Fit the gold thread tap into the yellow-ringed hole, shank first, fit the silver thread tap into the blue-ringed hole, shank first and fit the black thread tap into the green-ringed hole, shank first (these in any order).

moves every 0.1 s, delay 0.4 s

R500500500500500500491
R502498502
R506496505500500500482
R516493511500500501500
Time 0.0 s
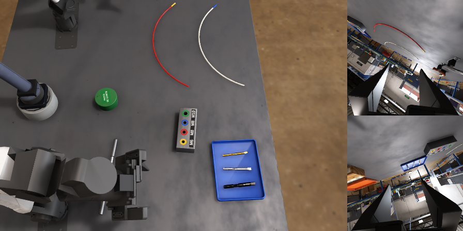C564 R488676294575565512500482598075 L473676456574557464519534592075

R529490519499499501486
R540493527498498503500
R545500534496496506488
R547510537494495510500
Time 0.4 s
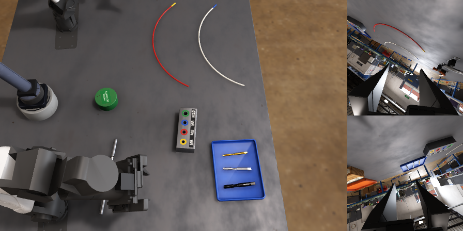C564 R490677296573567513500481598050 L473676456574557464519534592075

R548516537493493512494
R547520535492493512500
R546523535491492512500
R541527532490493511500
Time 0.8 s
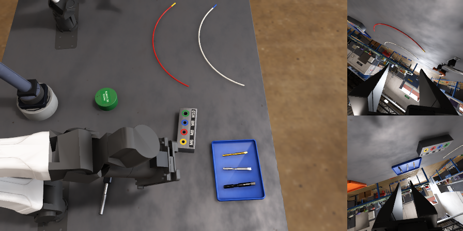C564 R504678308565575514495486599025 L473676456574557464519534592075

R535531526491494509500
R525529518494496506500
R515522511496498504500
R509513506
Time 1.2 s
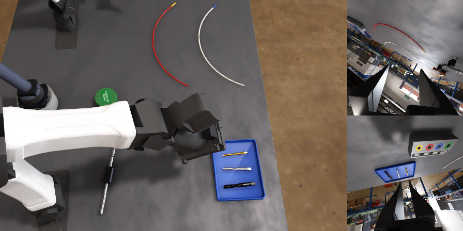C564 R522685322552585511487495599019 L473676456574557464519534592075

R507505503
hold
hold
hold
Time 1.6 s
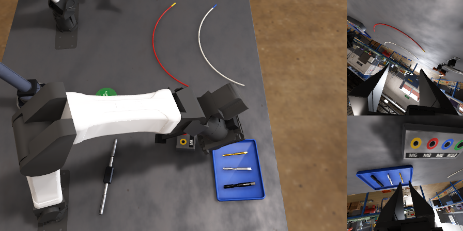C564 R528694327546589508484499599019 L473676456574557464519534592075

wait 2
R507504499
R511507496498501500500
R518512492496502501500
R523515486496504501500
R521518484496504502500
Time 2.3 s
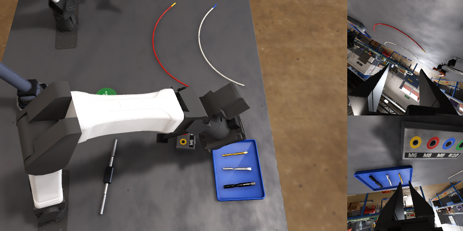C564 R529694327546589508484499599019 L473676456574557464519534592075

R514520487
R509521493
R506521495498501500500
R502519496498501500500
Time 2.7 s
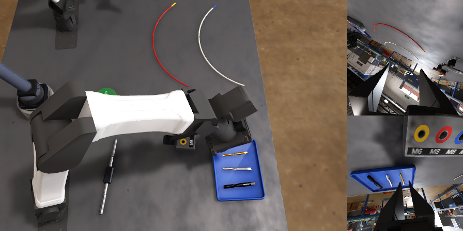C564 R534698324544590504487502599019 L473676456574557464519534592075

R498518495
R497514495
hold
hold
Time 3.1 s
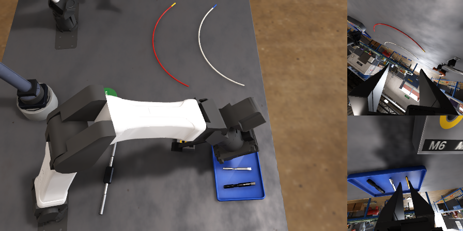C564 R538704323544590503488503599019 L473676456574557464519534592075

hold
hold
R498510498
R498509500
R499507501499500502500
R499506504
R499507505
R499508505
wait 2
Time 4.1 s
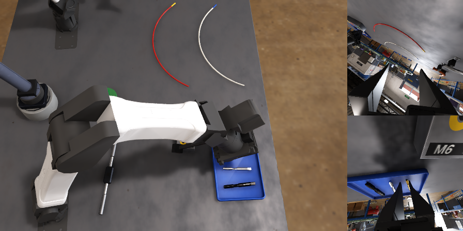C564 R537705323544590503488503599018 L473676456574557464519534592075

hold
R499509504
hold
hold
R498507505500500502482
R498507506
R498507505
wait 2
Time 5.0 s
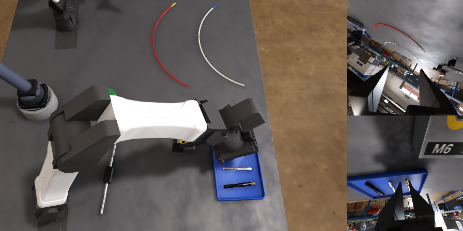C564 R537705324544590503488503599017 L473676456574557464519534592075

hold
hold
hold
R499502502
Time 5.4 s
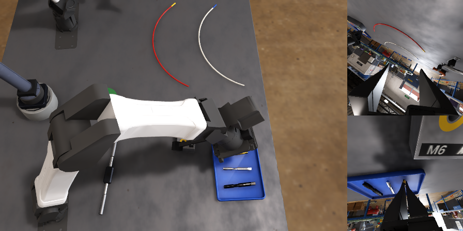C564 R537705325544590503487503599004 L473676456574557464519534592075

R499496502499500502500
R498488502498499502500
R497481503497497502500
R497475503494493501500
R497472503492490500500
R497474502489487500500
R496477501488485500500
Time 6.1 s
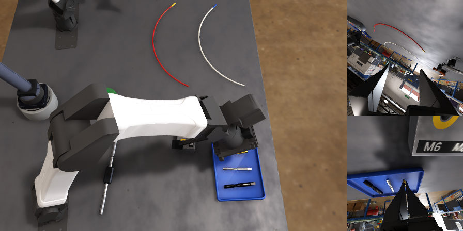C564 R537702325542591502487504599004 L473676456574557464519534592075

R495481502487483500500
R493484503487483500500
R491485504486483500500
R490484503486483500500
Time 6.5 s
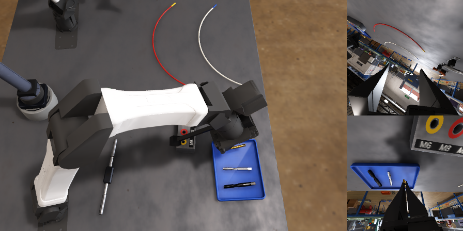C564 R534695326540592498473514595004 L473676456574557464519534592075

R490483503487482500500
R491482504487483500500
R489481504487483500500
R487481503487482500500
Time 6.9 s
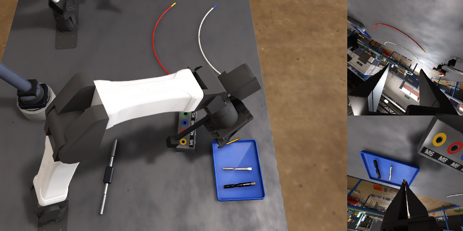C564 R531692327539592490452529583004 L473676456574557464519534592075

R487482503487482500500
R485485502486483501500
R483488502486484503500
R483489501485483503500
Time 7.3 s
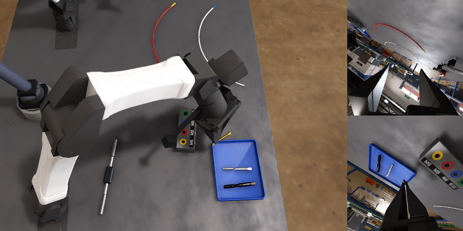C564 R527689328539591484433540563004 L473676456574557464519534592075

R483489501485483503500
R483488502485483502500
R483488502486483502500
R484489501486483502500
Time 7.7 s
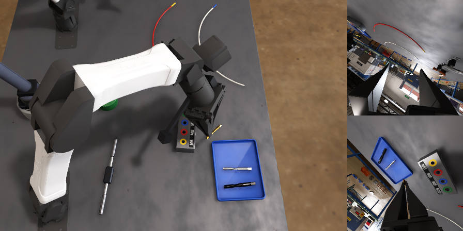C564 R522685330541588478421547539004 L473676456574557464519534592075

R485489501485483503500
R486489501485483503500
R486490501485483503500
R486490500485483502500
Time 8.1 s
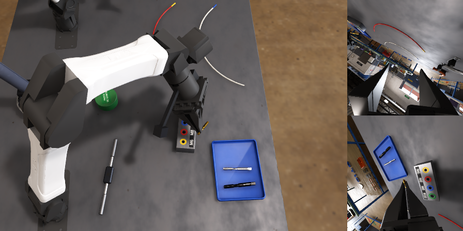C564 R516683332544585472413548511004 L473676456574557464519534592075

R486491500485483502500
R487491499485484503500
R488492499485484503500
R489493499484484502500
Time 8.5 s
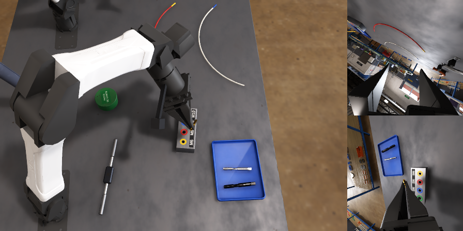C564 R512681334547582467412544483004 L473676456574557464519534592075

R489493499484483502500
R491494499484484502500
R493494499485484502500
R494494499485484502500
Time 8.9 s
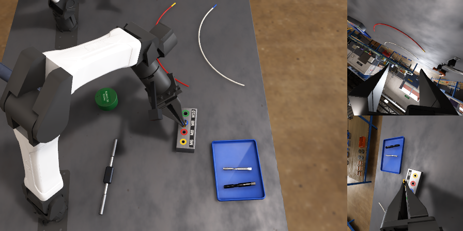C564 R508680335552577463417535457004 L473676456574557464519534592075

R495495499485484502500
R497496499486485501500
R499498499488487501500
R499499499490489500500
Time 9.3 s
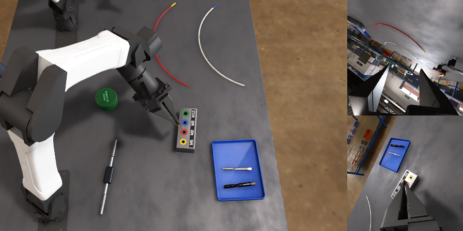C564 R505680335557571459427520434004 L473676456574557464519534592075

R500499499493492500500
R501498500496495499500
hold
hold
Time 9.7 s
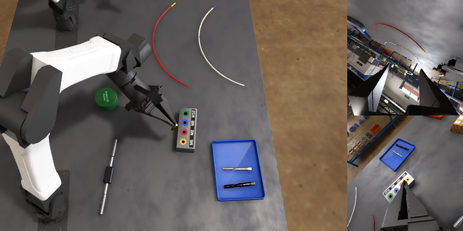C564 R503680334562566457440504420004 L473676456574557464519534592075

hold
hold
hold
hold
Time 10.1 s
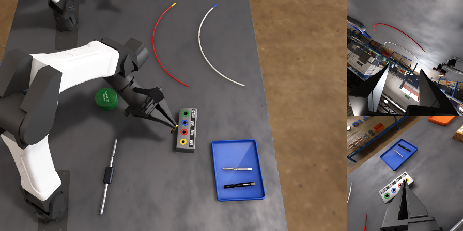C564 R504681334563565457444499417004 L473676456574557464519534592075

hold
R502496498499499497500
R505496495499499496500
R509497492498499495500
R513496489497500494500
R513495488497501494500
R509495491498501495500
R505496495
hold
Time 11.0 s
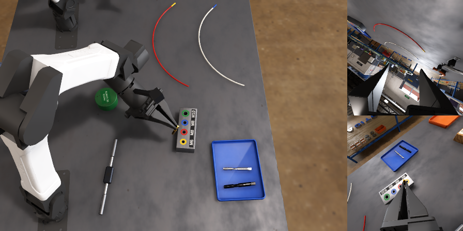C564 R506682333565562456445499416004 L473676456574557464519534592075

hold
R501496497
hold
hold
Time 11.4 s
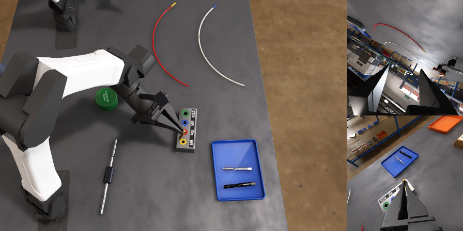C564 R509681330567558454444499417004 L473676456574557464519534592075

hold
R503498497
R503501497499500498500
R504505497498500499500
R504510497498500500500
R504513496498500502500
R502515496498500503500
R501513496
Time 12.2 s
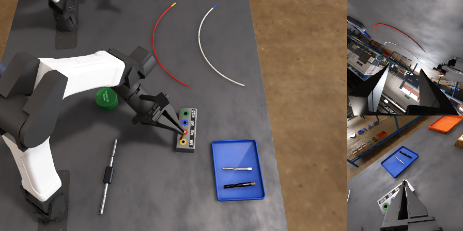C564 R509682330567558454444499417004 L473676456574557464519534592075

R500514496498500502500
R497515498496500499500
R494515501495499496500
R492517502494500495500
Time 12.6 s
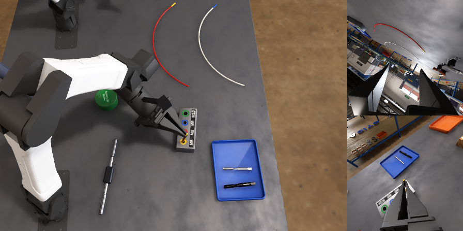C564 R510684329567558454444499417004 L473676456574557464519534592075

R492519502494500495500
R492520501495500497500
R493518500497500499500
R494515499
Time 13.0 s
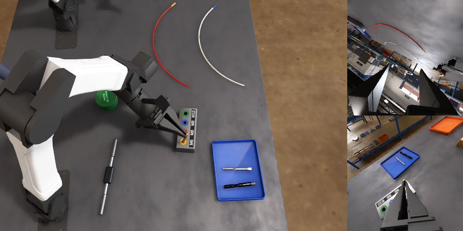C564 R510685330572551453445499416004 L473676456574557464519534592075

hold
hold
hold
hold
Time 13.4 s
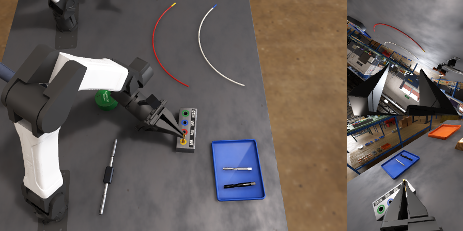C564 R508688331576542450445500416004 L473676456574557464519534592075

R496511499498500503505
R496513499498500502500
R497515499498500502500
R497516498
R496515498
R496516497
